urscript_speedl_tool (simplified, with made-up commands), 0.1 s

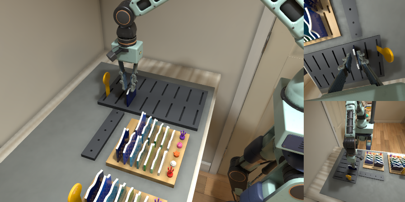R -69 565 750, 0 100 0, -95 0 32, 22. Base. Camera 688, 2 65 76, 100 -4 0

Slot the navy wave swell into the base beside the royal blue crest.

speedl(in_tool([0.000, -0.004, 0.037, 0.00, 0.00, 0.00]), a=5)
rq_move(215)
set_base([0.000, 0.000, 0.00])
